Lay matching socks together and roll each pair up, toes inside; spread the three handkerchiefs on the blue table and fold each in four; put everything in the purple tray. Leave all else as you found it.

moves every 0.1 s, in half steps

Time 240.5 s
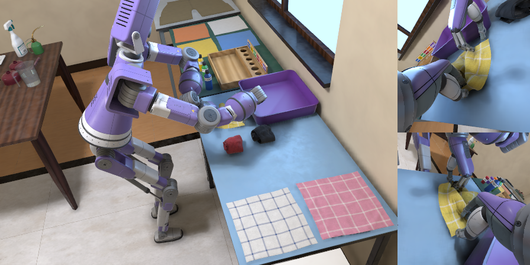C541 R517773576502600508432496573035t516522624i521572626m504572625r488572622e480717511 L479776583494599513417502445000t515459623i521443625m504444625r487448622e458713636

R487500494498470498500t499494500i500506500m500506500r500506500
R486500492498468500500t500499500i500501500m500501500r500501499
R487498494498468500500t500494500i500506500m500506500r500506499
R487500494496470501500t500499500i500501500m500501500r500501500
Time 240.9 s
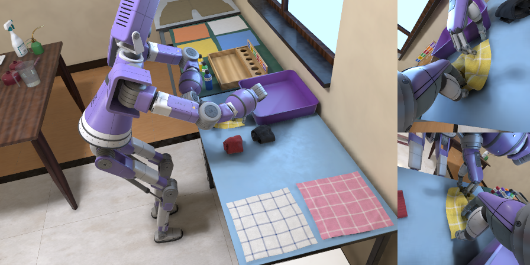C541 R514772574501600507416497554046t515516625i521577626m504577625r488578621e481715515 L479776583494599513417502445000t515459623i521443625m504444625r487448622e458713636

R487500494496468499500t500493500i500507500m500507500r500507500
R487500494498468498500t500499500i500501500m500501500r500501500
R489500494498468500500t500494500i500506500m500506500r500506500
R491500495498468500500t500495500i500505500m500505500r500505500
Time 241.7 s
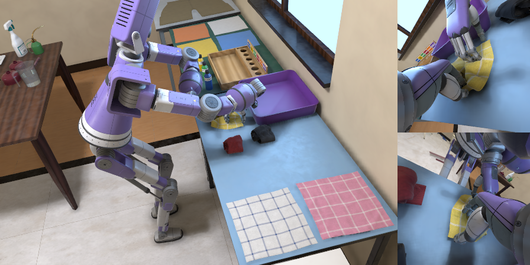C541 R511773573499600504402498519062t515509625i521585626m504585625r488586622e483712525 L479776583494599513417502445000t515459623i521443625m504444625r487448622e458713636

R500518498
hold
hold
hold
R498498502499498494500
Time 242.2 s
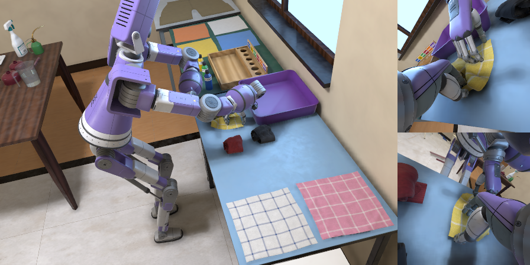C541 R511775572499600503402498518062t515509625i521585626m504585625r488586622e482713526 L479776583494599513417502445000t515459623i521443625m504444625r487448622e458713636

R498494502498496490500t500503500i500499500m500497500r500497500
R498494500498498488500m500499500r500495500e503498473
R498496500500498488500t501511499i500495499m500497499r500495500
R492500501501498492500t500503500i500497500m500496500
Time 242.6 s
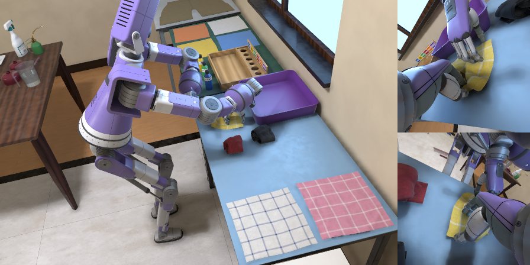C541 R511774573507600502402507516056t515512625i521584626m504584625r488582622e483713521 L479776583494599513417502445000t515459623i521443625m504444625r487448622e458713636

R488502502t500502500i500495500m500496500r500498500
R492504501501498504500t500506499i500495500m500497500r500495500
R498502500500498510500t499500500i500498500r500499500
R502502502502498514500t500499500m500499500
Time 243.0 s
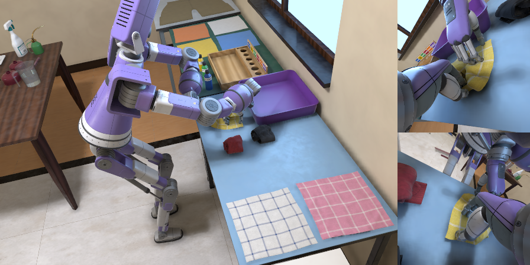C541 R509775573507600503401506515046t515518624i521578625m504580625r488578622e482713521 L479776583494599513417502445000t515459623i521443625m504444625r487448622e458713636

R504502501502498512500
R502502500501498508500
hold
hold
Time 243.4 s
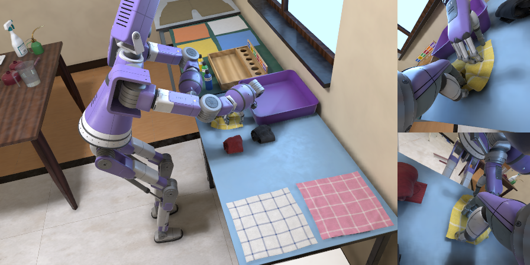C541 R509775573499600504401498514049t515515624i521579625m504579625r488579622e482713525 L479776583494599513417502445000t515459623i521443625m504444625r487448622e458713636

hold
R500504500
R500508500
R500508500
R500506500
R500506500
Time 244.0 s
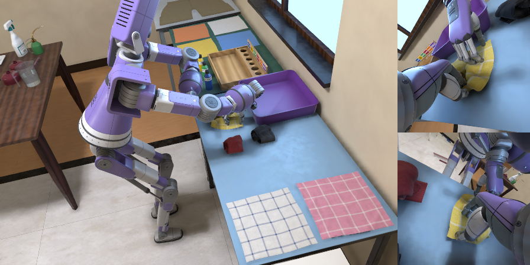C541 R509776573499600504401499514049t515515624i521579625m504579625r488579622e482713525 L479776583494599513417502445000t515459623i521443625m504444625r487448622e458713636

hold
Rt500503500i500498500m500499500r500495500
Rt500510499i500494499m500497499r500494500
Rt501517497i500490498m500495499
Rt501518497i500490499m500495499r500497500
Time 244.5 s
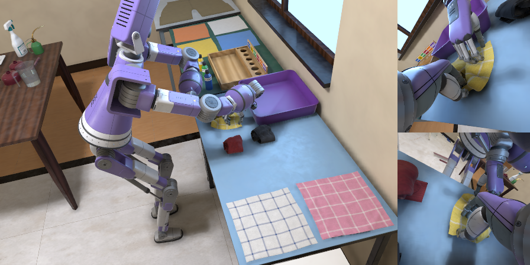C541 R510776573500600504401499514032t516526623i521571624m504575624r488574622e482713525 L479776583494599513417502445000t515459623i521443625m504444625r487448622e458713636

R498502500t501518496i500490499m500493500r500496500
R498502500t500509498r500495500
Rt500501501i500496500m500495500r500494500
R500504500t499496502r500494500
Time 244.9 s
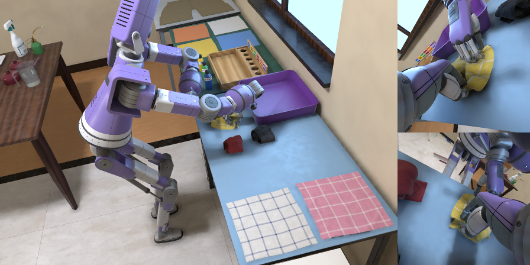C541 R509777573499600504401498514015t516537621i521564624m504569624r488568622e482713526 L479776583494599513417502445000t515459623i521443625m504444625r487448622e458713636

Rt499494503i500501501r500495500
Rt499495502m500499501r500496500
Ri500502501r500499500
Rt500493502i500504501m500501501r500503500
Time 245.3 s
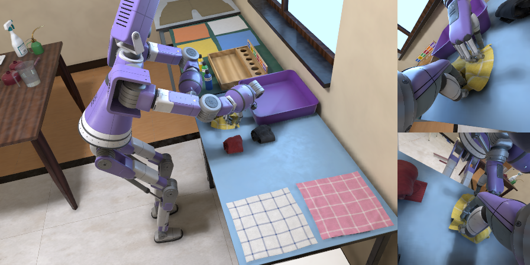C541 R509776573499600504401498514017t515534623i521564624m504568625r488564622e482713526 L479776583494599513417502445000t515459623i521443625m504444625r487448622e458713636

Rt500490502i500506501m500503500r500507500
Rt500489502i500506501r500507500
R502504500t500488501i500506500
Rt500489501i500505500m500501500
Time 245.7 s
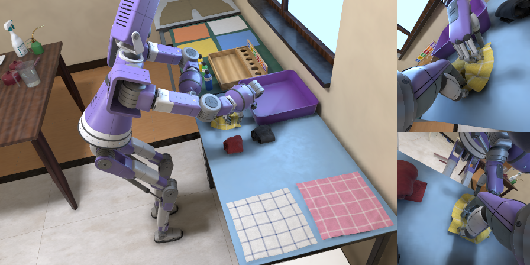C541 R510776573499600504401499514029t515526624i521571625m504571625r488571622e482713526 L479776583494599513417502445000t515459623i521443625m504444625r487448622e458713636

Rt500490501
R500504498t500491501i500500501
Rt500500501i500496500m500498500r500498500
Rt500503500
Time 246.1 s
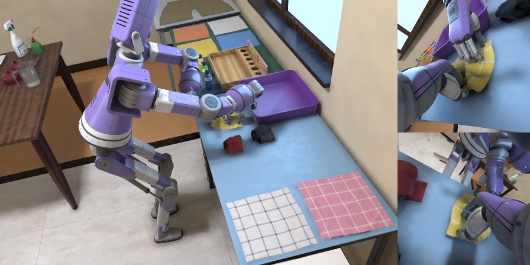C541 R510776573499600504401499514034t515521624i521571625m504570625r488570622e482713526 L479776583494599513417502445000t515459623i521443625m504444625r487448622e458713636

Rt501510499i500496499r500495500
Rt502519496i500492498m500495499r500495500
Rt503527492i500487497m500492498
Rt503525491i499486496m500491497r500497500
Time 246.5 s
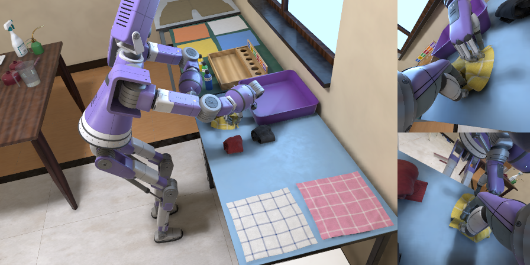C541 R510777573499600504401499514004t517543619i521560623m504563624r488565622e482713526 L479776583494599513417502445000t515459623i521443625m504444625r487448622e458713636

Rt501514495r500496500
Rt500502500i500497500m500497500r500495500
R500502500t500497502i500499500m500500501
R500504502t499494503i500500501m500500502r500497500
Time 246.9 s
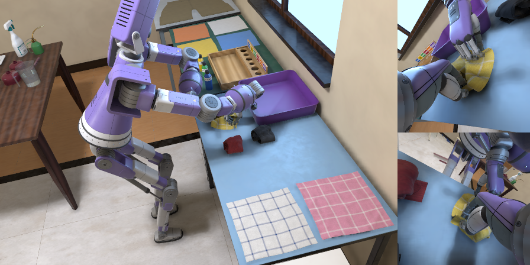C541 R509777573499600504401498514000t516544620i521559623m504560623r488560622e482713526 L479776583494599513417502445000t515459623i521443625m504444625r487448622e458713636

Rt499493503r500497500
R500504500t499493502i500502501m500500501
Rt500495502
Rt500494502i500503502m500502501r500502500
Rt500493502i501505502
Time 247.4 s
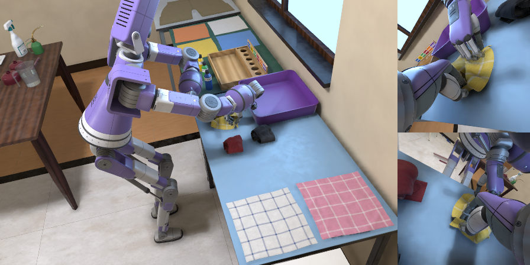C541 R509776573499600504401498514006t516538622i520559624m504560625r488559622e482713526 L479776583494599513417502445000t515459623i521443625m504444625r487448622e458713636

Rt500499501i500502501m500500501r500499500
Rt500505499i500499500m500497500
Rt501508498i500497499m500497499
R500504500t501514495i500493498m500495498r500498500
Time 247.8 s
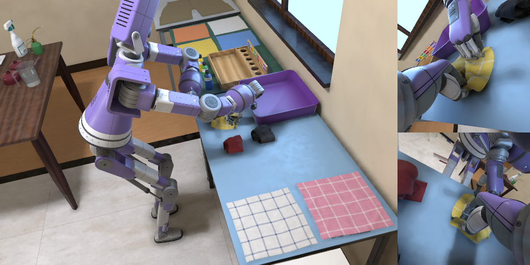C541 R509777573499600504401498514001t516543622i521558624m504558624r488557622e482713526 L479776583494599513417502445000t515459623i521443625m504444625r487448622e458713636

Rt502515494i500491497m500495498
Rt502518492i499489496m500494498
Rt502519491i499487495m500494498r500499500
R500506500t503520491i499486495r500498500
R500506500t503520490m501494497
R500504500t503519491r500498500
Rt502518491i500486495
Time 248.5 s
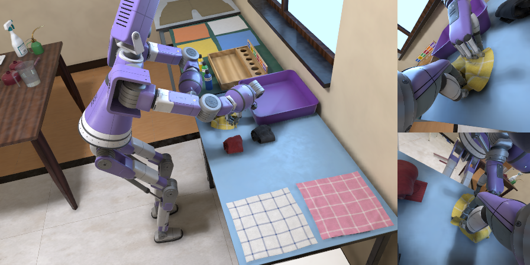C541 R509776573499600504401498514000t516545621i521558624m505556624r488554622e482713526 L479776583494599513417502445000t515459623i521443625m504444625r487448622e458713636

Rt502516493i500487496m500494498
Rt502515493i500488496m500495498
Rt502514494i499489496r500499500
Rt501513494m500495498
Rt501512496i499491497
R500500498t501510497m500496499 L500496500t501492497i500507498
R500492498500502500500t501509497i499493498m500497499 L500488500e507484503
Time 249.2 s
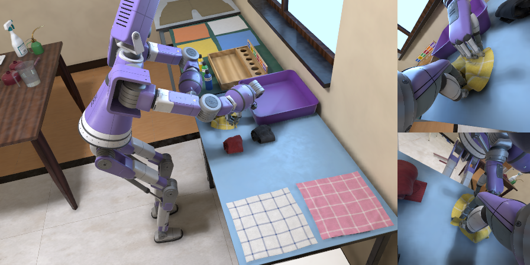C541 R509776573499600504401498514000t516545622i522558625m504555625r488553622e482713526 L479776583494599513417502445000t515458623i521443625m504444625r487448622e458713636

R500476500500504500500t501508497i499492497m500496499r500499500 L500472502498502498500e513466506
R502456502500506500500 L501456504498506498500t501491497e518450511
R502442502500506498500t501507497e514474473 L501446508498506498500e519440517
R500438502500506500500r500499500e515470473 L504442509496506499500i499507497e517434517
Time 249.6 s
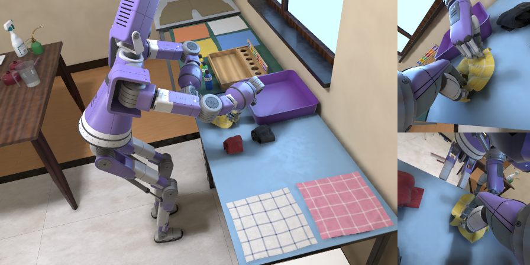C541 R510769573500600504402499517000t516544622i521558625m504555625r488552622e484710522 L480768584495599512415502447000t515458623i521444625m504444625r487448622e462704638

R502440502498512500500 L504442513496510499500r500501500e514428524
R502442502498518500500i499493498 L505444517496518499500e506428532
R503444504498524500500t501507498 L510444521496522501500e494436544
R505444503498526500500 L512444524496524501500e483446554
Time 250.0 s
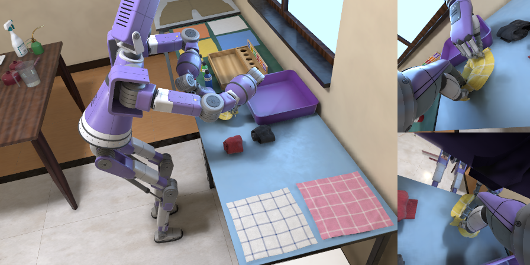C541 R510756574500600503404499529000t515544622i521558625m504554625r488551622e486706517 L481756587497600509410501457000t515458623i521443625m504444625r487449622e463690645

R505450503498526500500 L515448528496526501500e476450557
R507450503500524500500 L520450531496526501500
R507448505500524500500i500492497 L522448533496526501500
R507452505498526500500r500499500 L522452535496524499500
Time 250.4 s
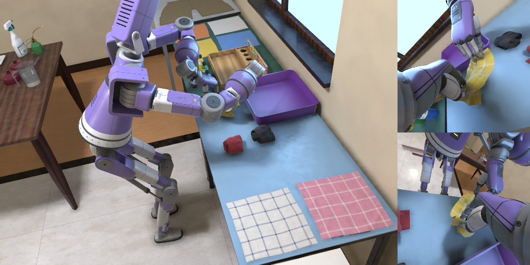C541 R511747574501600502410500543000t515544623i521558625m504555625r488551622e487703512 L484746592498600507404500472000t515458623i521443625m504444625r487449622e456680657

R507454505498526500500 L523454537496524499500e450474562
R505456505498526500500 L524456534496526501500
R507456503498526500500 L526456532496526501500
R505460503500524502500 L525458528498526500500
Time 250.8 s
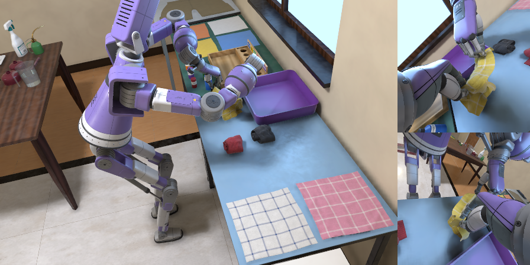C541 R512736575501600500421501561000t516544623i521558625m504555625r488550622e487699509 L490736600499600504400500492000t515458623i521443625m504444625r487449622e446675669

R505460505500524502500 L523460526498526500500
R505462505500526500500 L525462524498526500500
R507462507500526500500 L527464526498524500500
R505466505500524500500 L529464523498524500500
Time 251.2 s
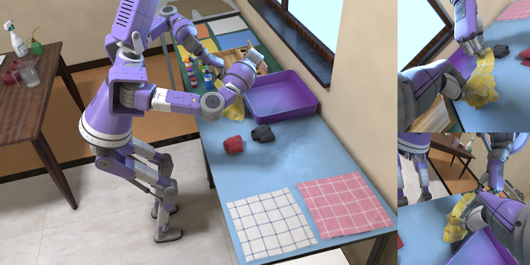C541 R514728576500600500433500575000t516544623i521558625m504554625r488550622e488697507 L495728605500600503401500510000t515458623i521443625m504444625r487449622e438671675

R505466507500526500500 L531464523498526500500
R505468507500526500500e501482484 L530466521498526500500
R505468507500526500500 L530468521498526498500
R505468507500526500500 L534468520498526498500e489488506
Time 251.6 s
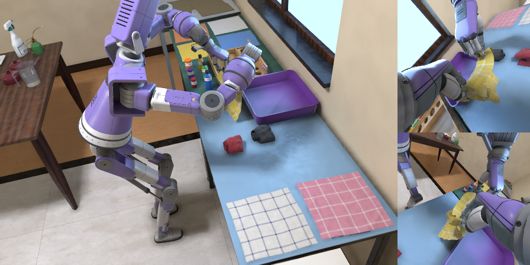C541 R515721578500600500448500586000t516544623i521558625m504554625r488550622e488694504 L501720609500600501404500528000t515458623i521443625m504444625r487449622e434669678

R505470507500524500500e499498494 L534470522498524500500e494486501
R507472507502524500500 L534472520498524500500
R505480505500520500500 L529480515498520500500
R503484504500514500500 L522484510500516498500
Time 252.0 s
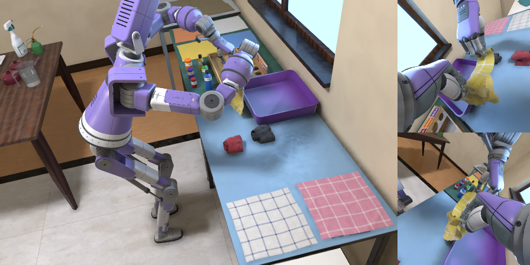C541 R516716579500600500463500593000t516544623i521558625m504554625r488550622e488693503 L508715613500600500410500544000t515458623i521443625m504444625r487449622e433667678

R501492504500508500500 L511494504
L504498501500504500500
hold
hold
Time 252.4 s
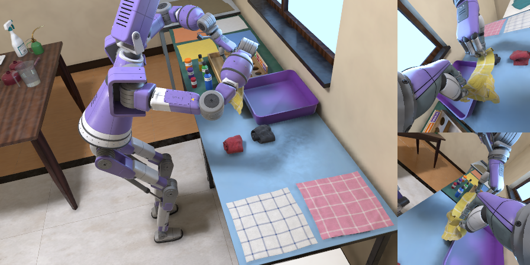C541 R516715580500600500467500594000t516544623i521558625m504554625r488550622e488692502 L509714614500600500412500548000t515458623i521443625m504444625r487449622e433667678

hold
hold
hold
hold
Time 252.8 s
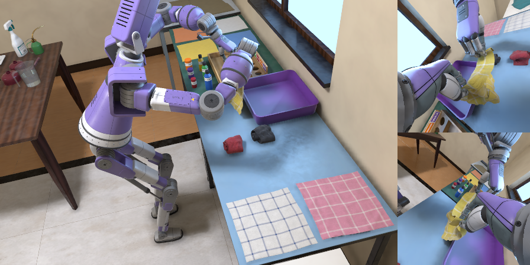C541 R516715580500600500467500594000t516544623i521558625m504554625r488550622e488692502 L509714614500600500412500548000t515458623i521443625m504444625r487449622e433667678

hold
hold
hold
hold
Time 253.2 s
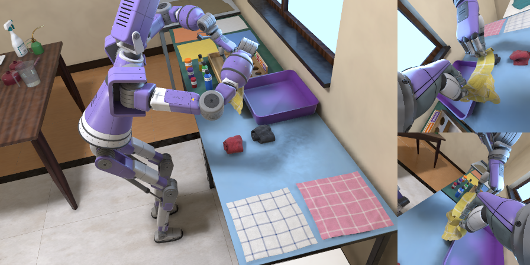C541 R516715580500600500467500594000t516544623i521558625m504554625r488550622e488692503 L509714614500600500412500548000t515458623i521443625m504444625r487449622e433667678

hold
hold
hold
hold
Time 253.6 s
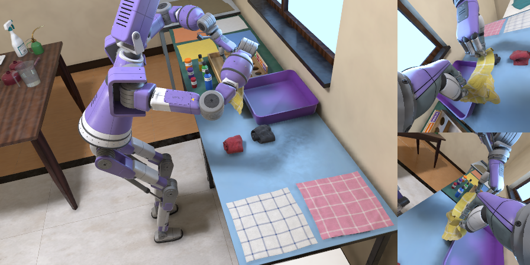C541 R516715580500600500467500594000t516544623i521558625m504554625r488550622e488692503 L509714614500600500412500548000t515458623i521443625m504444625r487449622e433667678

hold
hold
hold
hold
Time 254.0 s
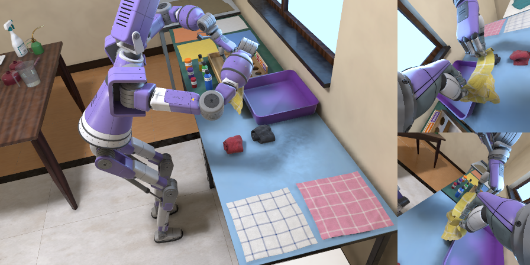C541 R516715580500600500467500594000t516544623i521558625m504554625r488550622e488692503 L509714614500600500412500548000t515458623i521443625m504444625r487449622e433667678

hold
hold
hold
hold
